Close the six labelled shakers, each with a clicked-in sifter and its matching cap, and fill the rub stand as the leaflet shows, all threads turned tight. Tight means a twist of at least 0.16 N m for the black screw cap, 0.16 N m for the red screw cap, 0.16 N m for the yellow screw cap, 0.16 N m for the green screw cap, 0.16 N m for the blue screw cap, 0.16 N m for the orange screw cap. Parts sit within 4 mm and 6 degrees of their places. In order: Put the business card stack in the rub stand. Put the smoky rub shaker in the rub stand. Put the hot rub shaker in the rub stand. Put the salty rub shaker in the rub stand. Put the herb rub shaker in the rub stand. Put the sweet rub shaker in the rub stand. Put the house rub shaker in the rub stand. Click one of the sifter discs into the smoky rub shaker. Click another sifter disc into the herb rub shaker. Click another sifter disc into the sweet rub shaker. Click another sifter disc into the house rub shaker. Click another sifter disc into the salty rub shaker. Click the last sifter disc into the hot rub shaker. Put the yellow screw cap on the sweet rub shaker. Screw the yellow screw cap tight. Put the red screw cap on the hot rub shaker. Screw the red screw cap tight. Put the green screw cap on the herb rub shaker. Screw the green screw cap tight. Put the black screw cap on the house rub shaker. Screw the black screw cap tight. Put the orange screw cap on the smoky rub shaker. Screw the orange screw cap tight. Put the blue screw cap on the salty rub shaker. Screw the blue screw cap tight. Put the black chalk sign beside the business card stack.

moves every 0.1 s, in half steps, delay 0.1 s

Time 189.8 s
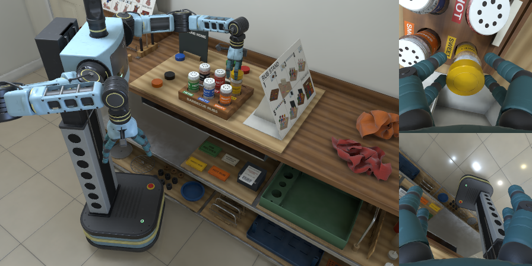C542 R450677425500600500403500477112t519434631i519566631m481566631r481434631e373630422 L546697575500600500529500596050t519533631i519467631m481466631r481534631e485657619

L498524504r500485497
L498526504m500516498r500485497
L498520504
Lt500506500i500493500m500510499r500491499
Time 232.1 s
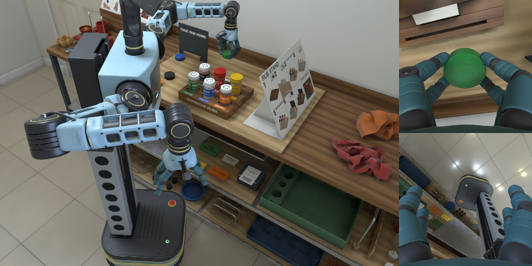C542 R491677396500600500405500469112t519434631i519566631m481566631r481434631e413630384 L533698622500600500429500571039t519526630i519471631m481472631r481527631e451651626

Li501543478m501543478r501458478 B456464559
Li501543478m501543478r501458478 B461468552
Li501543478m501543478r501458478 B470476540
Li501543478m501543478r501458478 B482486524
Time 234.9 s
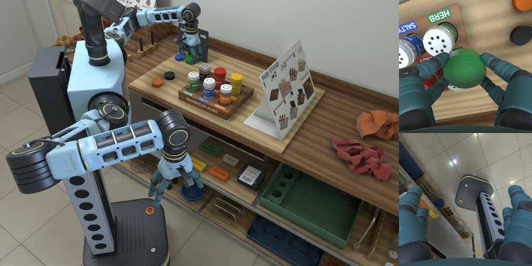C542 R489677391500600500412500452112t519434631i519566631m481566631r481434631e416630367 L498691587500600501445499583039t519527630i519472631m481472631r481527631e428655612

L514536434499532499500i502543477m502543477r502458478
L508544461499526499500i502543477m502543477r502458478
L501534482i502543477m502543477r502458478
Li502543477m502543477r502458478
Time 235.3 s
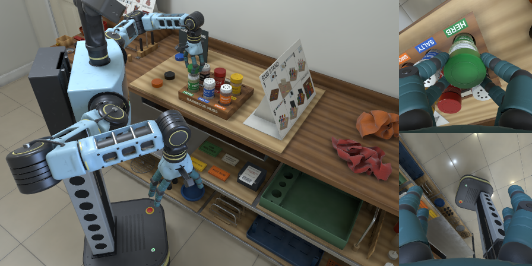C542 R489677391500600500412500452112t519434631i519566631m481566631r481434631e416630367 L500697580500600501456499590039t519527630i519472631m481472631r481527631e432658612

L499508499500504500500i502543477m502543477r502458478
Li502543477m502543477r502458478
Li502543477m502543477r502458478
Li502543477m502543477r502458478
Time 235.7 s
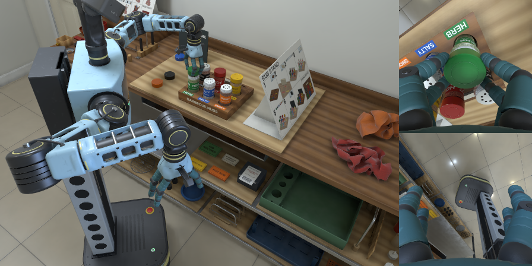C542 R489677391500600500412500452112t519434631i519566631m481566631r481434631e416630367 L500698580500600501457499590039t519527630i519472631m481472631r481527631e432658612

Li502543477m502543477r502458478
Li502543477m502543477r502458478
Li502543477m502543477r502458478
L496500502i502543477m502543477r502458478
Li502543477m502543477r502458478
Li502543477m502543477r502458478
Li502543477m502543477r502458478
Lt499475491i502543477m502543477r502458478
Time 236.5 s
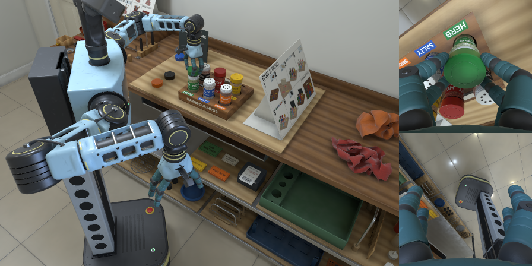C542 R489677391500600500412500452112t519434631i519566631m481566631r481434631e416630367 L499698580500600501457499590039t519527630i519472631m481472631r481527631e432658612

Li502543477m502543477r502458478
Li502543477m502543477r502458478
L499502499i502543477m502543477r502458478
L500508500i502543477m502543477r502458478
L500514500i502543477m502543477r502458478
L500518500i502543477m502543477r502458478
L497520500i502543477m503543477r503458478
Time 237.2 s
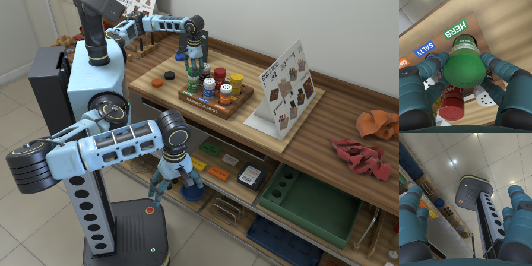C542 R489677391500600500412500452112t519434631i519566631m481566631r481434631e416630367 L500700580500600500457500590039t519527630i519472631m481472631r481527631e432658612

L497520500i503543477m503543477r503458478
L497518500499510499500i503543477m503543477r503458478
L499512499499530499500i503543477m503543477r503458478
L499506499500558500500i503543477m503543477r503458478
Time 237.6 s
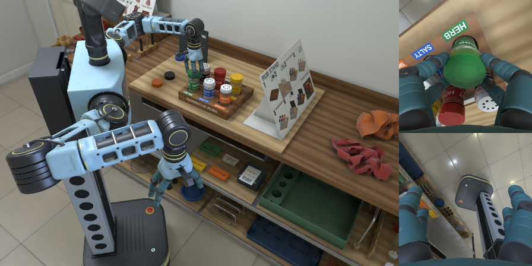C542 R489677391500600500412500452112t519434631i519566631m481566631r481434631e416630367 L500702580500600500462500592039t519527630i519472631m481472631r481527631e431659612

L497504500500590500500i503543477m503542477r503458478
L500506500500612500500i503543477m503542477r503458478e499492501
L500506500500626500500i503543477m503542477r503458478
L499504499500632500500i503543477m503542477r503458478
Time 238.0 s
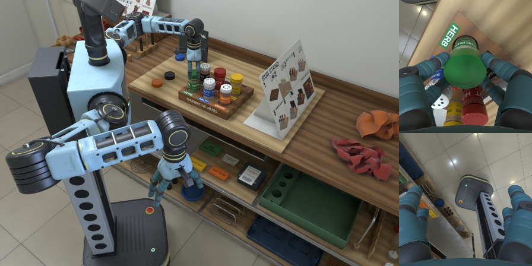C542 R489677390500600500412500452112t519434631i519566631m481566631r481434631e416630367 L500702580500600500522500598039t519527630i519472630m481472631r481527631e431658612

L499504499500634500500i503543477m503542477r503458477
L499504499500634500500i503543477m503542478r503458478
L499506499501634499500i503543477m503542478r503458478
L499504499501634499500i503543477m503542477r503458477
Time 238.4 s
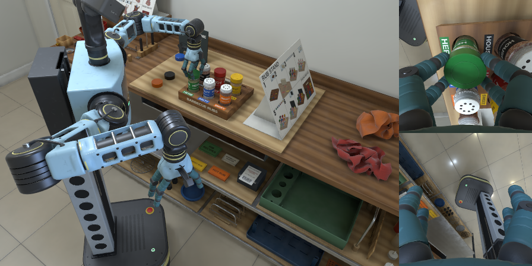C542 R489677391500600500412500452112t519434631i519566631m481566631r481434631e416630367 L500703580500600500581500559039t519527630i519472630m481472631r481527631e431658612

L499504499501634499500i503543477m503542477r503458477
L499504499500634500500i503543477m503542477r503458477
L499506499500632500500i503543477m503542477r503458477
L499506499500632500500i503543477m503542477r503458477
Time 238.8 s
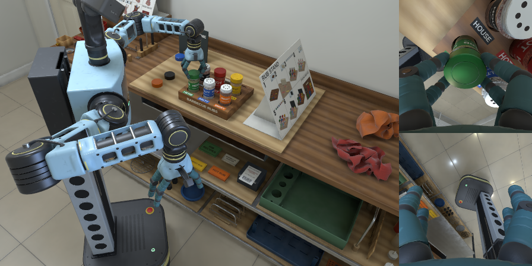C542 R489677391500600500412500452112t519434631i519566631m481566631r481434631e416630367 L500703580500600500600500500039t519527630i519472630m481472631r481527631e431658612

L497504500501634499500i503543477m503542477r503458478
L497504500500634497500i503543477m503542477r503458478
L497504500499634499500i503543477m503542477r503458477
L497504500500634500500i503543477m503542477r503458477
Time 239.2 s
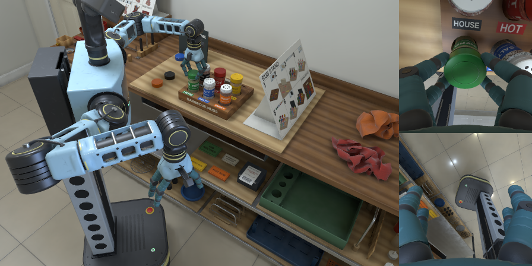C542 R489677390500600500412500452112t519434631i519566631m481566631r481434631e416630367 L500703580500600500569500428039t519527630i519472630m481472631r481527631e431658612

L497506500500634500500i503543477m503542477r503458477
L497506500500634500500i503543477m503542477r503458477
L497504500499634499500i503543477m503542477r503458477
L497504500499634499500i503543477m503542478r503458478e496494502
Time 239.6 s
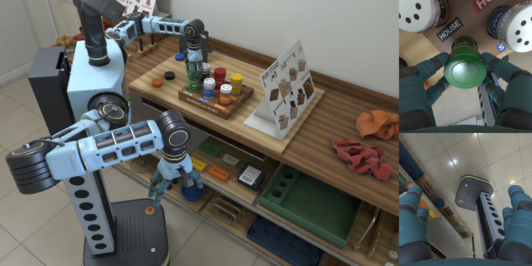C542 R489677390500600500412500452112t519434631i519566631m481566631r481434631e416630367 L500703580500600500505500400039t519527630i519472630m481472631r481527631e431659612

L497504500499634499500i503543477m503542478r503458478
L497504500500632500500i503543477m503542478r503458478
L497506500500632500500i503543477m503542478r503458478
L496506502500634500500i503543477m503542478r503458478
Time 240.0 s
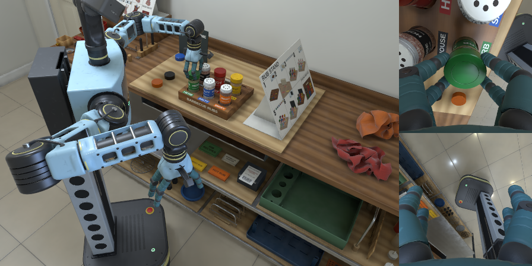C542 R489677390500600500412500452112t519434631i519566631m481566631r481434631e416629367 L500703580500600500445500416039t519527630i519472630m481472631r481527631e431658612

L496504502497634500500i503543477m503542478r503458478
L496504502499626501500i503543477m503542478r503458478
L497504500499608501500i503543477m503542478r503458478
L497504500500582500500i503543477m503542478r503458478
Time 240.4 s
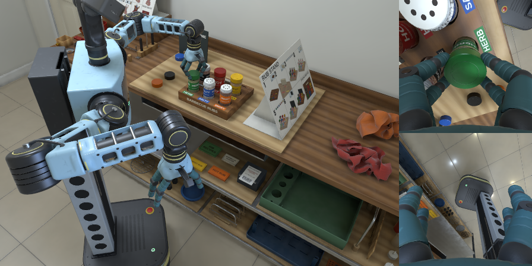C542 R489677390500600500412500452112t519434631i519566631m481566631r481434631e416630367 L499703580500600500405500469039t519527630i519472630m481472631r481527631e431658612

L499504501500550500500i503543477m503542478r503458478
Li503543477m503542478r503458478
Li503543477m503542478r503458478
Lt498475492i503543477m503542478r503458478
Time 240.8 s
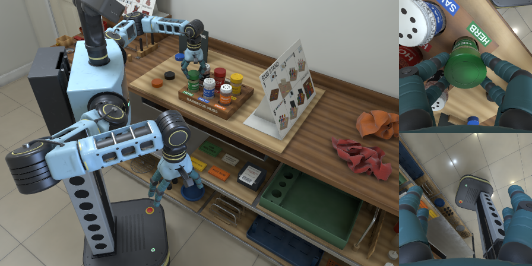C542 R489677390500600500412500452112t519434631i519566631m481566631r481434631e416629367 L499703580500600500400500490039t519527630i519472630m481472631r481527631e431658612

Li503543477m503542478r504458478
Li503543477m504542478r504458478
Lt499474491i504542477m504542477r504458477
L499500501i504542477m504542477r504458477
L499498501t499485496i502526491m502525491r502474491
Lt500499500i500502500m500502500r500497500
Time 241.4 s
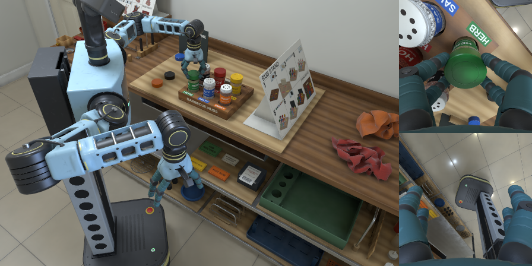C542 R489677390500600500412500452112t519434631i519566631m481566631r481434631e416630367 L500703580500600500400500491039t519527630i519472630m481472630r481527631e431658612

L497498500t500502500i500498500m500498500r500502500
Lt500504500i500496500m500496500r500503500
Li500497500m500497500r500503500
hold
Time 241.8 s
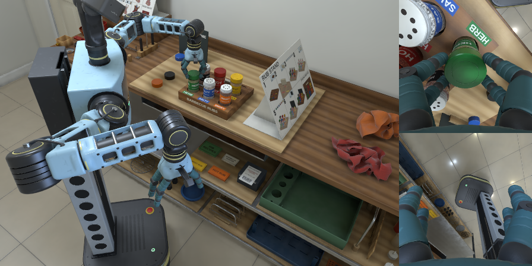C542 R489677391500600500412500452112t519434631i519566631m481566631r481434631e416630367 L500703580500600500400500491049t519532630i519467631m481468631r481532631e431658612

Lt500502500i500498500r500502500
Lt500501500i500499500m500499500
L497500500500482500500m500499500
L497500500500446500500t500501500r500501500
L497500500500408500500m500499500r500501500
L499498499500384500500
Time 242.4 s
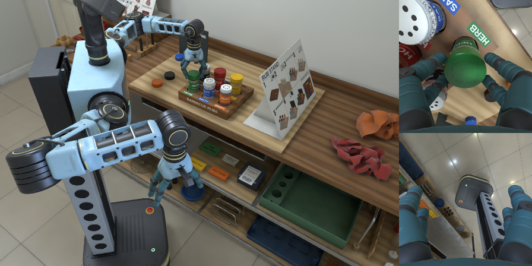C542 R489677391500600500412500452112t519434631i519566631m481566631r481434631e416630367 L499703580500600500403500476050t519533630i519467631m481467631r481533631e431658612

L499498499500372500500i500499500r500501500e499494501
L499498499500370500500
L499498499500368500500
L499498499500368500500
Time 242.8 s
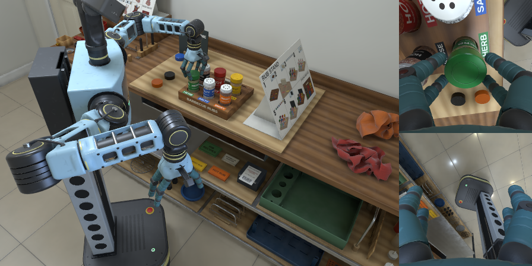C542 R489677391500600500412500452112t519434631i519566631m481566631r481434631e416630367 L500703580499600500440500420051t519534630i519466631m481467631r481533631e431658612

L499500499500368500500
L499500499500368500500
L499500499500386500500t500496500i500505500m500505500r500495500
L497498500500422500500
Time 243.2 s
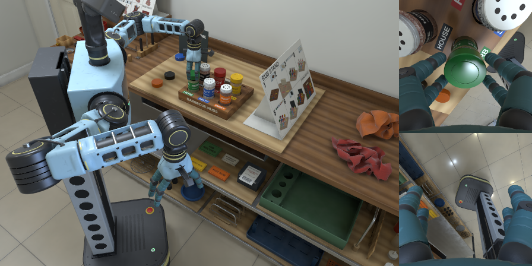C542 R489677391500600500412500452112t519434631i519566631m481566631r481434631e416630367 L500703580500600499514499401050t519533630i519467631m481467631r481533631e431658612

Lt500496500
Lt500496500i500504500m500499500r500500501
Lt500496500i500507499m500508499r500492499
Lt500484496i500525493m500526492r500473492
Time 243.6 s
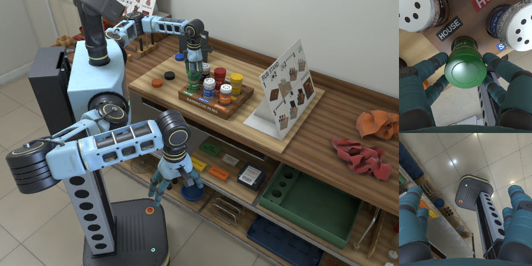C542 R489677391500600500412500452112t519434631i519566631m481566631r481434631e416630367 L500703580500600499531499405044t519530631i519470631m481469631r481531631e431658612

Lt500474491i500540483m500542482r500458481
Lt500470488i500544477m500544477r500455476
L499500499501518499500t499472489i500543478r500456477
L499504499501556499500
L499508499501594499500
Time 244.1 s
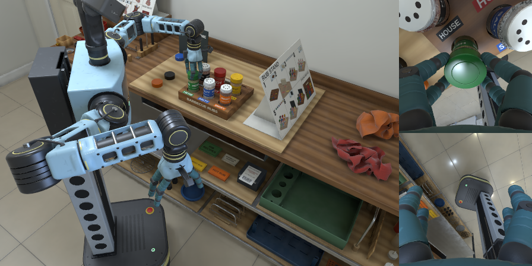C542 R489677391500600500412500452112t519434631i519566631m481566631r481434631e416630367 L500703580500600500523500403039t519527630i519472631m481472631r481528631e431658612

L497510500499618499500
L499514501499628499500
L499516501499632501500
L499518501500632500500
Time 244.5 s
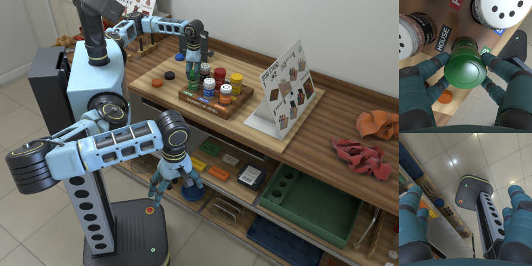C542 R489677390500600500412500452112t519434631i519566631m481566631r481434631e416630367 L499703580500600500459500409039t519527630i519472631m481472631r481528631e431658612

L499518501500634500500
L497516503499634501500e500496500
L497516503499634501500
L497516503499616501500
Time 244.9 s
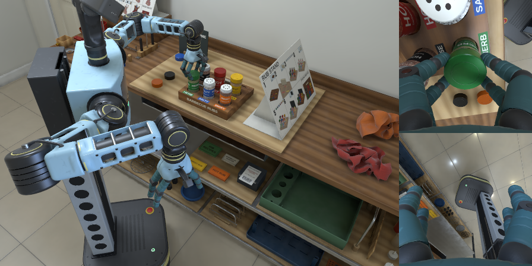C542 R489677390500600500412500452112t519434631i519566631m481566631r481434631e416630367 L499703580500600500414500450039t519527630i519472631m481472631r481528631e431658612

L497516503499578501500
hold
L500516503
hold
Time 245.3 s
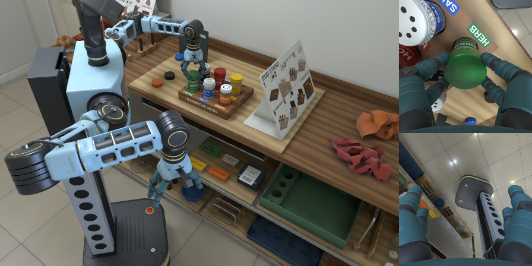C542 R489677390500600500412500452112t519434631i519566631m481566631r481434631e416630367 L499704580500600500401500489039t519527630i519472631m481472630r481528631e430658612

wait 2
Lt499484495i500526491m500526491r500474491
Lt500499500i500503500m500503500r500497500
Lt500502500i500498500m500498500r500502500
Lt500504500i500496500m500496500r500503500
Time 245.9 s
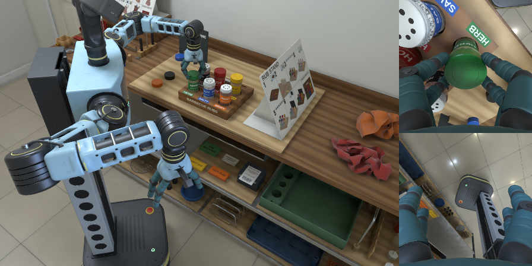C542 R489677390500600500412500452112t519434631i519566631m481566631r481434631e416630367 L499704580500600500401500489042t520528630i519471631m481471630r481529631e431658612

Lr500503500
L499504501500502500500m500498500
hold
hold
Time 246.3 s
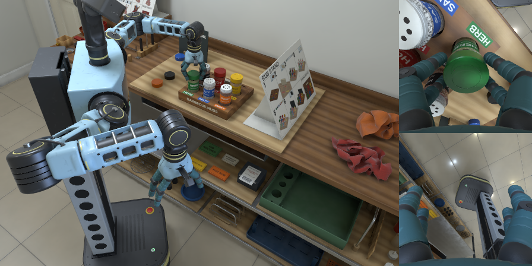C542 R489677391500600500412500452112t519434631i519566631m481566631r481434631e416630367 L499706580499600500400499491048t520532630i519467631m481468630r481532631e430658612

L497486500t499508501i500493500m500493500r500507500
L499458501t499509501m500492500
L493428507500482500500t499507501
L485406516500446500500
